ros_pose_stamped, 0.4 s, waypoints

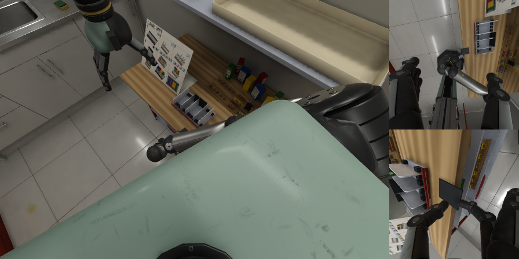R 403 -106 30, 32 -58 -75, -36 66 -66, 18, tips 0 -20 144, 23 100 132, 0 16 146, -23 103 129. L 484 -38 503, 0 0 -100, 0 -100 0, 126, tips 0 76 145, 23 -74 147, 0 -74 147, -23 -74 147. Base. Head -31 66. Camera 106 -31 820, 35 -21 -91, -52 -86 0
right_pose: {position: {x: 0.4030, y: -0.1058, z: 0.0301}, orientation: {x: -0.233, y: 0.906, z: -0.341, w: 0.088}}
right_gripper: {position: 0.0185}
right_thumb: {thumb_x: 0.0000, thumb_y: -0.0201, thumb_z: 0.1444}
right_index: {index_x: 0.0230, index_y: 0.0998, index_z: 0.1317}
right_middle: {middle_x: 0.0000, middle_y: 0.0160, middle_z: 0.1458}
right_ring: {ring_x: -0.0230, ring_y: 0.1028, ring_z: 0.1291}
left_pose: {position: {x: 0.4842, y: -0.0385, z: 0.5030}, orientation: {x: -1.000, y: 0.000, z: 0.001, w: 0.000}}
left_gripper: {position: 0.1261}
left_thumb: {thumb_x: 0.0000, thumb_y: 0.0757, thumb_z: 0.1449}
left_index: {index_x: 0.0230, index_y: -0.0740, index_z: 0.1466}
left_middle: {middle_x: 0.0000, middle_y: -0.0740, middle_z: 0.1466}
left_ring: {ring_x: -0.0230, ring_y: -0.0740, ring_z: 0.1466}
base: {forward: 0.0000, left: 0.0000, turn_left: 0.000}
head: {pan: -0.543, tilt: 1.151}

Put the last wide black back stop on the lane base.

right_pose: {position: {x: 0.4134, y: -0.1175, z: 0.0084}, orientation: {x: -0.232, y: 0.905, z: -0.344, w: 0.090}}
right_gripper: {position: 0.0213}
right_thumb: {thumb_x: 0.0000, thumb_y: -0.0202, thumb_z: 0.1446}
right_index: {index_x: 0.0230, index_y: 0.1018, index_z: 0.1297}
right_middle: {middle_x: 0.0000, middle_y: 0.0189, middle_z: 0.1466}
right_ring: {ring_x: -0.0230, ring_y: 0.1029, ring_z: 0.1293}
left_pose: {position: {x: 0.4844, y: -0.0384, z: 0.5029}, orientation: {x: -1.000, y: 0.000, z: 0.001, w: 0.001}}
base: {forward: 0.0001, left: 0.0002, turn_left: 0.000}
